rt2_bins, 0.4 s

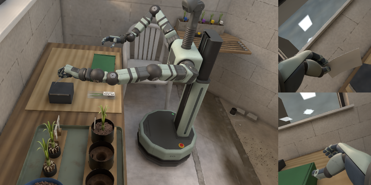R 577 -176 133, 51 81 -30, 86 -46 20, 60, tips 12 3 104, 17 76 105, 3 76 105, -10 76 102. L 791 354 205, 68 -17 -71, -69 17 -70, 0, tips 13 -36 104, 20 -45 104, 5 -46 104, -8 -36 47. Base. Camera 555 1327 903, -14 -77 -62, -99 7 13

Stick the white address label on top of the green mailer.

0 130 132 130 116 121 136 99 128 132 128 128 123 128 128 124 128 128 123 128 116 109 127 129 119 125 255 127 129 128 128 128 128 128 128 128 128 128 128 128 128 128
